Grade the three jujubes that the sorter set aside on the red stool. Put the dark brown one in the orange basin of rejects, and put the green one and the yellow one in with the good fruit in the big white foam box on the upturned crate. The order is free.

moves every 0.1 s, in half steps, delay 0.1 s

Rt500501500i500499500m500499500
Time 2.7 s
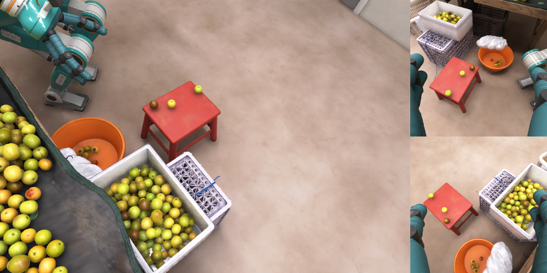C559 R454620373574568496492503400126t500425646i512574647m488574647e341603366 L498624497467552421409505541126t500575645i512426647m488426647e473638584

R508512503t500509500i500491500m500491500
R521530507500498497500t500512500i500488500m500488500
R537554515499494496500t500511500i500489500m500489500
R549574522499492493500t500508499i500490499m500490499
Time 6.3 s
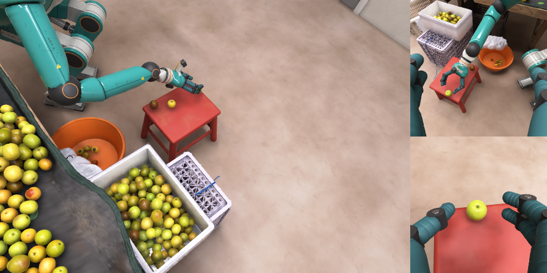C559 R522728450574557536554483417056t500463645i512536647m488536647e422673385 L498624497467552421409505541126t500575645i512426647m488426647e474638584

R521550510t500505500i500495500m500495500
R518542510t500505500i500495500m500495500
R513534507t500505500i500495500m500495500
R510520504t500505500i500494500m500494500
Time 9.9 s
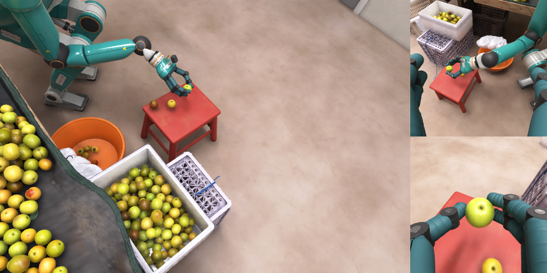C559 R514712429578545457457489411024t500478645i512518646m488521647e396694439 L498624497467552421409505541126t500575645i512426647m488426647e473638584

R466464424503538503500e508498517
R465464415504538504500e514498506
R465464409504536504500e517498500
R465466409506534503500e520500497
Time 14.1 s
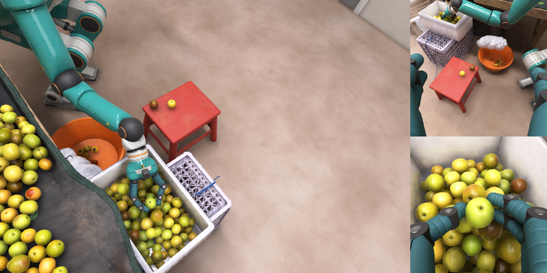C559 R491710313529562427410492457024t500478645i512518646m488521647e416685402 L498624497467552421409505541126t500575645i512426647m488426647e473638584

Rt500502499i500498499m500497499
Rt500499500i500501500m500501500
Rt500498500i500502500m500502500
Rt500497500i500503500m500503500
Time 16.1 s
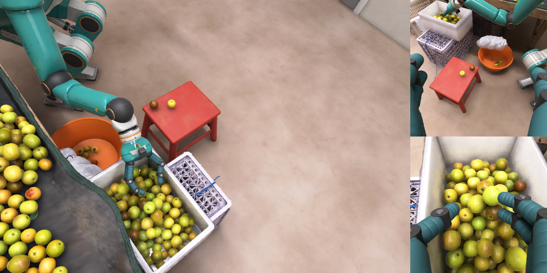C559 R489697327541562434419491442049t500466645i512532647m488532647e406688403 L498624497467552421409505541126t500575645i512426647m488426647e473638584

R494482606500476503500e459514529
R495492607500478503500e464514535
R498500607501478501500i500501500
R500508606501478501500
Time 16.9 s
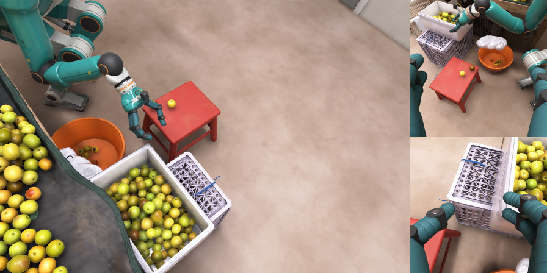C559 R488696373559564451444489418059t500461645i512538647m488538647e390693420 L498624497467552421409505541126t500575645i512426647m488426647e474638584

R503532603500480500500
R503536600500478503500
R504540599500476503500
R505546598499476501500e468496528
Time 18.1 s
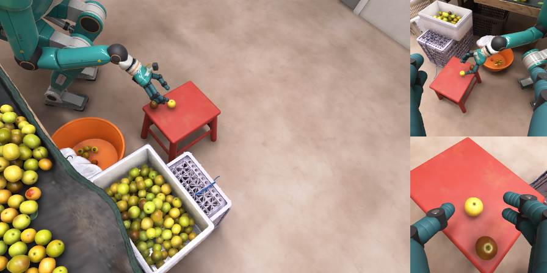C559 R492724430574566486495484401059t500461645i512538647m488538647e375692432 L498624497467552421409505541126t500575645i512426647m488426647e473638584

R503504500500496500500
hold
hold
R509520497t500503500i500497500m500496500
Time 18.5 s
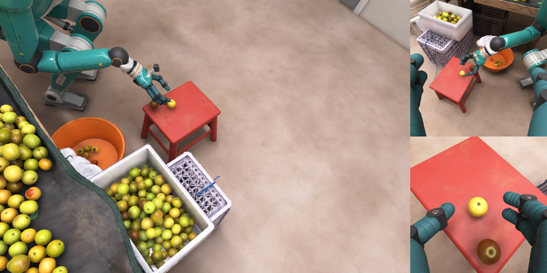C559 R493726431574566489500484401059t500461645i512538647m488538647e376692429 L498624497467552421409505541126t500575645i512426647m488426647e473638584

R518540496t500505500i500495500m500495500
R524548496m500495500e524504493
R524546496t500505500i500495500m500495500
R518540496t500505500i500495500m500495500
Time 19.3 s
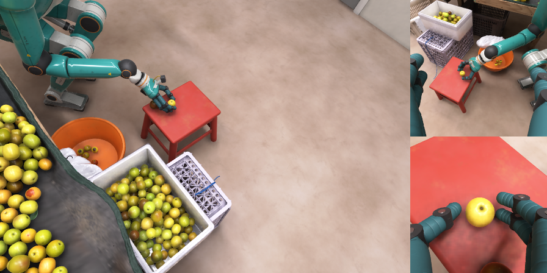C559 R499739430574566489500484401040t500471645i512528647m488528647e382693428 L498624497467552421409505541126t500575645i512426647m488426647e473638584

Rt500505500i500495500m500494500
Rt500505500i500495500m500494500
Rt500505500i500495500m500494500
R500496500t500499500i500495500m500499499
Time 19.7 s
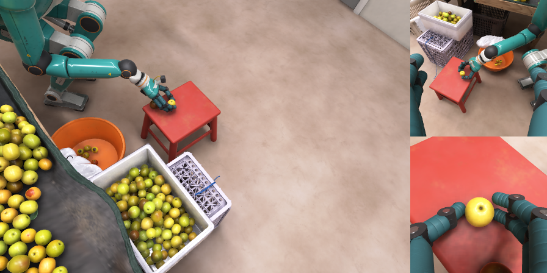C559 R499739430574566489500484401030t500476646i512523647m488522647e382693428 L498624497467552421409505541126t500575645i512426647m488426647e473638584

R500490500500502500500t500499500i500495500m500500499
R499478496500506500500i500495500
R497462491501508501500i500495500
R493444482503512500500t500504499i500499500m500498500
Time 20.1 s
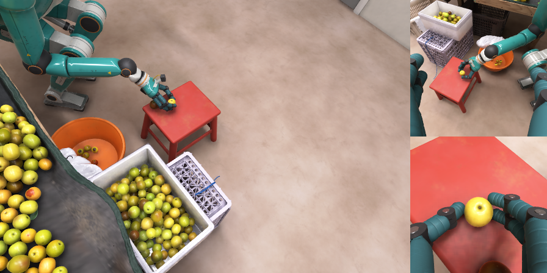C559 R499736429574566488498484401029t500474646i512519647m488522647e382693429 L498624497467552421409505541126t500575645i512426647m488426647e473638584

R489434472503516500500t500507498i500497499m500496499e496500507
R488440464503518500500t500506498i500498498e497500503
R488450462501516501500t500506498i500496498m500496499
R490472476500510500500m500495499
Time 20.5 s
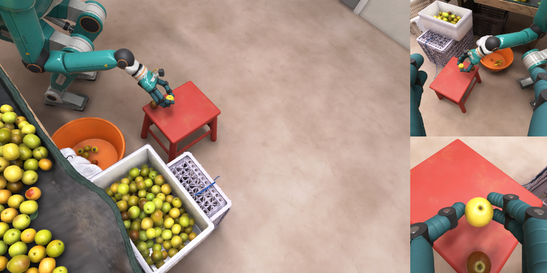C559 R497724424572567482487487402027t500476645i512518647m488522647e381693431 L498624497467552421409505541126t500575645i512426647m488426647e474638584

R497490491t500506499i500495499m500494499
hold
hold
R506480466500508500500
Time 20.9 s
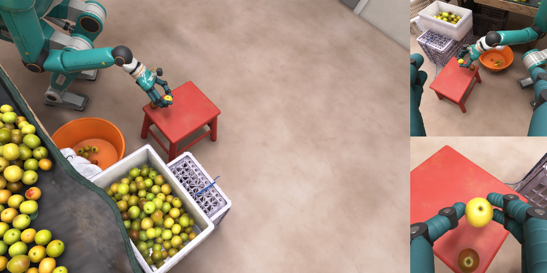C559 R496720420571567478483487402026t500476646i512518647m488521647e381693431 L498624497467552421409505541126t500575645i512426647m488426647e473638584

R512458432501518501500
R514450414501522501500
R514448408503522500500e544502468
R514450403503522500500e544500460
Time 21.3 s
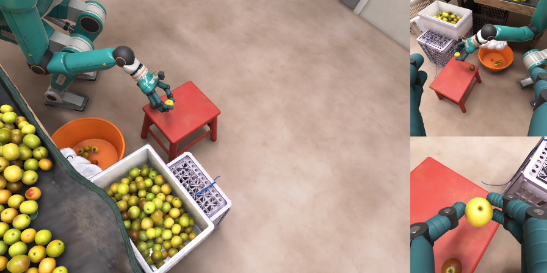C559 R498713408568567472473487405026t500476646i512518647m488521647e386694429 L498624497467552421409505541126t500575645i512426647m488426647e473638584

R514454403501522499500e546496461
R511458403500520500500e546494461
R509460400500520500500e543492458
R509464400501518499500e542490457
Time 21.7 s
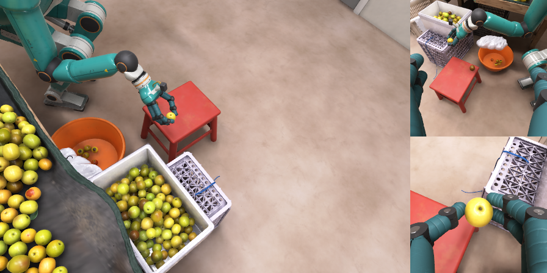C559 R501702384563568461457489411026t500476646i512518647m488521647e399693418 L498624497467552421409505541126t500575645i512426647m488426647e473638584

R507466398501518499500e540488455
R506470397501518499500e538484453
R505474395501516499500
R505480395499516499500
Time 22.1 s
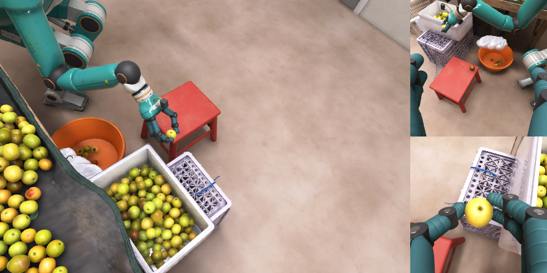C559 R502695361558568454445491417026t500476646i512518647m488521647e407689407 L498624497467552421409505541126t500575645i512426647m488426647e473638584

R505484395499514499500
R505490393500514497500
R503496391500512497500e522474451
R503504394497512497500e516472451
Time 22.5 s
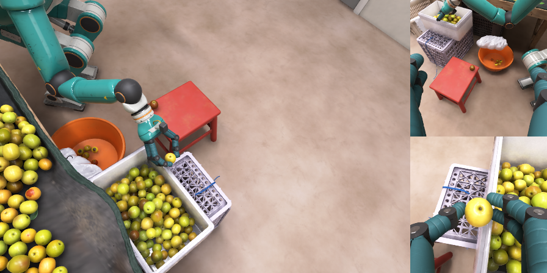C559 R503692341554567449437491423026t500476646i512518647m488521647e412686400 L498624497467552421409505541126t500575645i512426647m488426647e473638584

R503512394497510497500t500508498i500495498m500494498
R504524398499508496500t500509497i500494498m500493498
R506536403499506496500
R507546418496502496500
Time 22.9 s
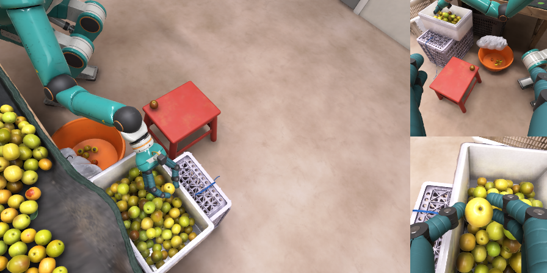C559 R504696315551565444431493428025t500477646i512517646m488521647e417678389 L498624497467552421409505541126t500575645i512426647m488426647e473638584

R508554434494500497500
R511554453494498497500
R510548470
R509540483499498499500
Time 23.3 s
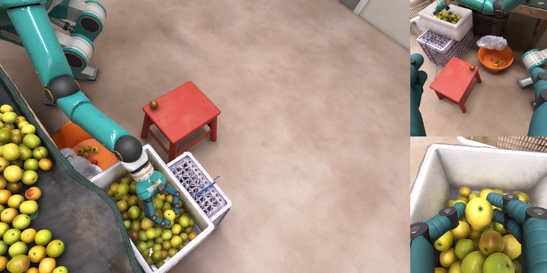C559 R506705302552563442431492428025t500477645i512517646m488521647e419675385 L498624497467552421409505541126t500575645i512426647m488426647e473638584

R506528492499498499500t500507498i500495498
R503514497t500505499i500496499m500495499
Rm500495498
hold
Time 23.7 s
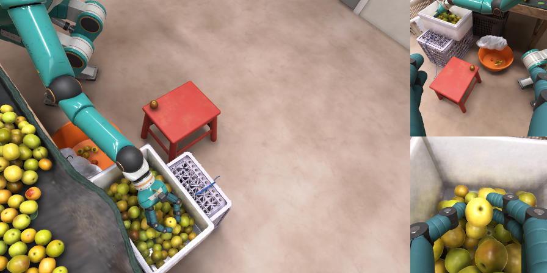C559 R507712299554562442432492428025t500477645i512517646m488521647e421673384 L498624497467552421409505541126t500575645i512426647m488426647e473638584

Rt500506498
Rt500505499i500497499m500496499
Rt500502500i500499500m500499500
Rt500499500i500501500m500501500
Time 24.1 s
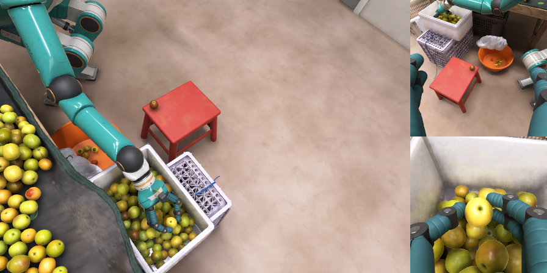C559 R507712299554562442432492428026t500476646i512518646m488521646e421673384 L498624497467552421409505541126t500575645i512426647m488426647e473638584

Rt500498500i500502500m500502500
Rt500497500i500504500m500503500
Rt500496500i500505500m500504500
Ri500507500m500504500
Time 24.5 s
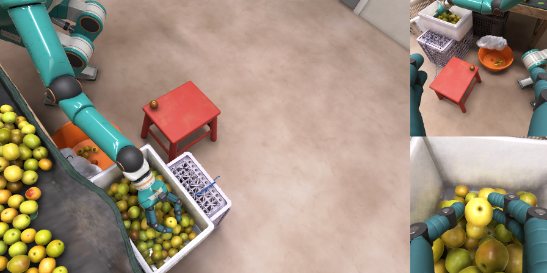C559 R507712299554562442432492428031t500474646i512520647m488523647e421673384 L498624497467552421409505541126t500575645i512426647m488426647e473638584

Rt500499499
hold
hold
hold
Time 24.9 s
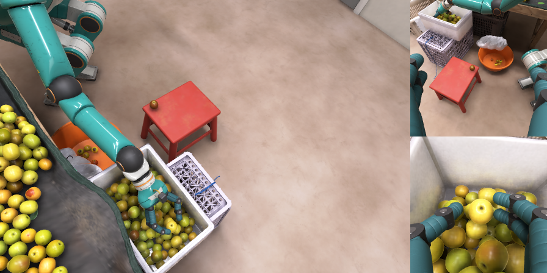C559 R507712299554562442432492428037t500472645i512526647m488527647e421673384 L498624497467552421409505541126t500575645i512426647m488426647e473638584

hold
R496482507501500501500t500496500i500504500m500504500
R490462521504502504500
R482446542506504509500m500503500
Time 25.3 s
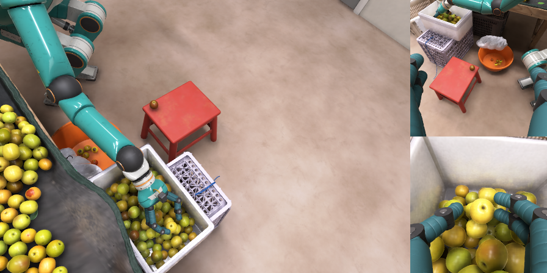C559 R506710300553562443432492427038t500472645i512527647m488527647e421673385 L498624497467552421409505541126t500575645i512426647m488426647e473638584

R478440563506504509500t500496500i500504500m500504500
R475444583506502509500t500492500i500508500m500508500
R474454594506500509500e473528529
R474466600504500507500i500506500e473528532
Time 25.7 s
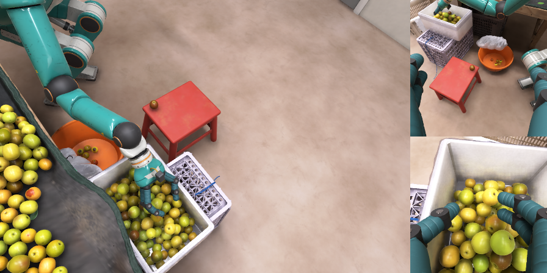C559 R502698313548567444430491429049t500466645i512532647m488533647e416679389 L498624497467552421409505541126t500575645i512426647m488426647e473638584

R474474603503498506500
R474484606503498506500
R476490607503496506500
R477498609
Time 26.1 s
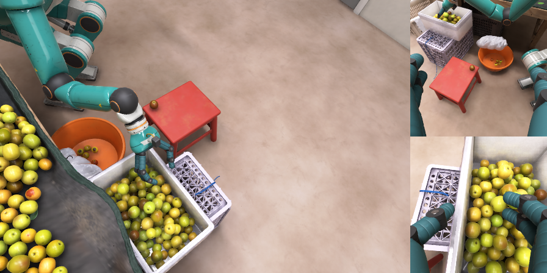C559 R496692335546570446431489428059t500461645i512538647m488538647e411685398 L498624497467552421409505541126t500575645i512426647m488426647e474638584

R477504606501496504500e471524550
R477510609501494504500e467522549
R476512607500494503500e465520553
R476518607501494501500e462518559
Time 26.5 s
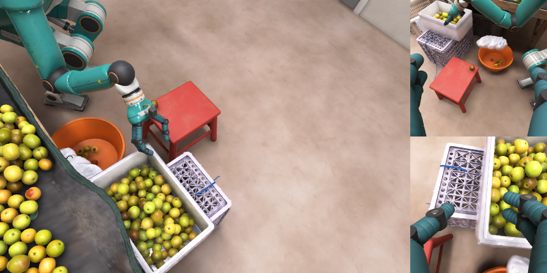C559 R490693361546572448435488425060t500461645i512538647m488538647e402691412 L498624497467552421409505541126t500575645i512426647m488426647e474638584

R477522606501494501500e461514560
R477526603499494501500e458512560
R477530603499492501500e452508560
R479536601499492501500e450504560
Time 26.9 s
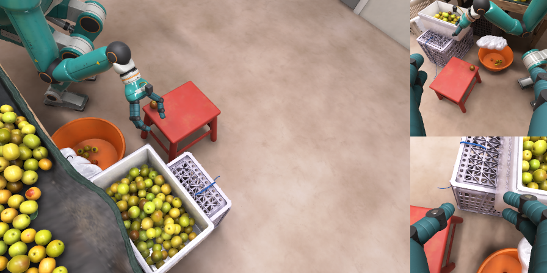C559 R486697381547572450437487423060t500461645i512538647m488538647e396694422 L498624497467552421409505541126t500575645i512426647m488426647e473638584

R477538600499492501500e445500559
R479542599499492499500e443496553
R479546596499490499500e441492549
R479552593499488499500e441488543
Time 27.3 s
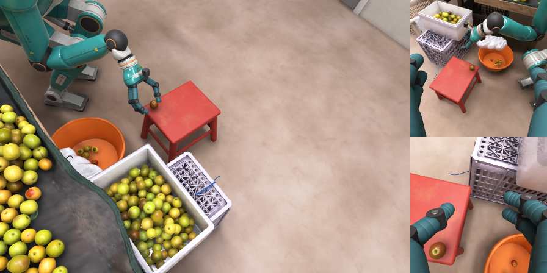C559 R481705404550572452442486420060t500461645i512538647m488538647e384694435 L498624497467552421409505541126t500575645i512426647m488426647e474638584

R479556590497488497500e444486534
R483558580497488497500e452486522
R486556566496486496500e463490497
R492548544496486496500e472494480
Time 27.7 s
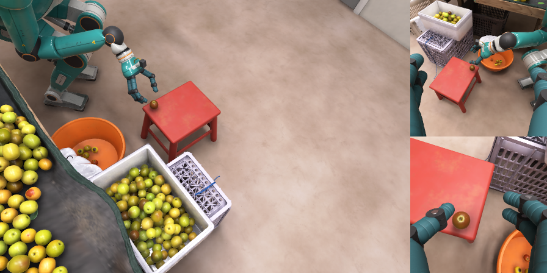C559 R477717423555570454449485415060t500461645i512538647m488538647e372691442 L498624497467552421409505541126t500575645i512426647m488426647e474638584

R497540525497488494500e481496477
R501522510
hold
hold
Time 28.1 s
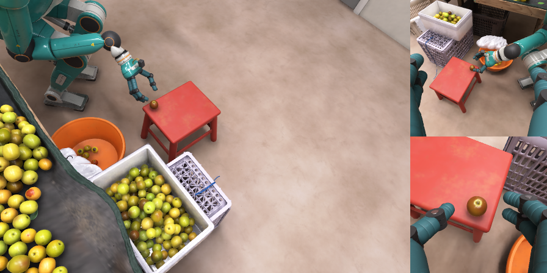C559 R476725430561567457455485412060t500461645i512538647m488538647e368690439 L498624497467552421409505541126t500575645i512426647m488426647e473638584

hold
R500500500
R501504499t500504500i500496500m500496500
R509520494t500505500i500495500m500495500
R516540488i500495500m500495500
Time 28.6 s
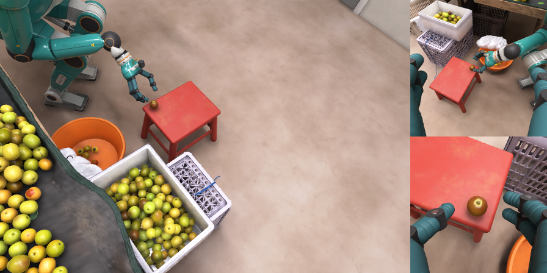C559 R476725430561567458455485412059t500461645i512537647m488537647e368690439 L498624497467552421409505541126t500575645i512426647m488426647e473638584

R520550486t500505500i500495500m500495500
R520550486t500505500i500495500m500495500
R516542490i500495500m500495500
R510530493t500505500i500495500m500495500e513504487
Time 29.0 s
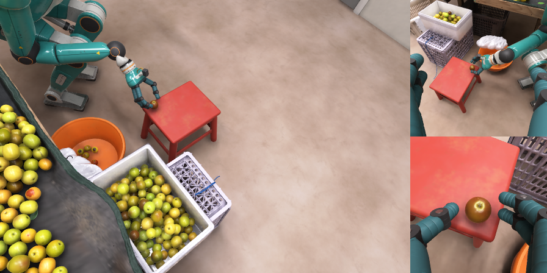C559 R480735427561567457455485412047t500467645i512532647m488532647e371691437 L498624497467552421409505541126t500575645i512426647m488426647e473638584

R506514497t500505500i500495500m500495500
Ri500495500m500495500
Rt500505500i500495500m500495500
R499500499t500504500i500495500m500495500
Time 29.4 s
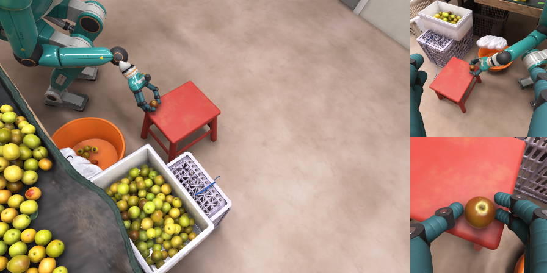C559 R482739426561567458455485412036t500473645i512526647m488526647e373692436 L498624497467552421409505541126t500575645i512426647m488426647e473638584

Rt500504500i500495500m500495500
Rt500499500i500495500m500499500
R500496500499500501500i500494500
R500488500499500504500t500503499i500498499m500497499
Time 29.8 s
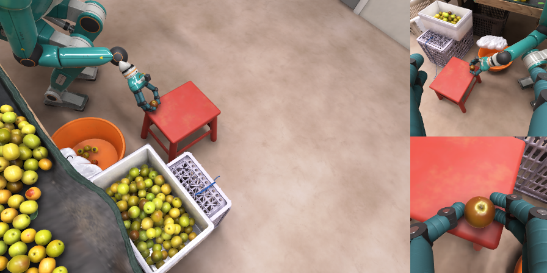C559 R482739426561567458455485412030t500475646i512521647m488523647e373692436 L498624497467552421409505541126t500575645i512426647m488426647e473638584

R501470496500504511500t500508498i500498498m500494498
R502454490500508517500t500510498
R497448480502512523500t500508498i500497499
R493454467505518528500
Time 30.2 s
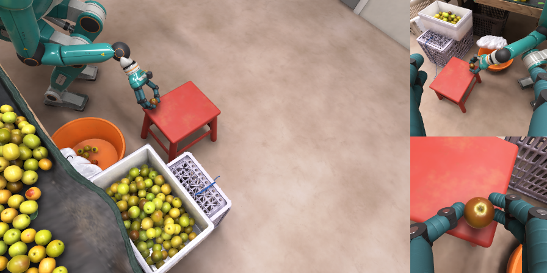C559 R481732424553572455454480414028t500476645i512520646m488522647e378693439 L498624497467552421409505541126t500575645i512426647m488426647e473638584

R487472455508520528500i500496499m500494498e554508504
R480492447511520528500i500495499m500493498e547506494
R475508443512520524500t500507498e536504491
R475516449512520519500e524502490
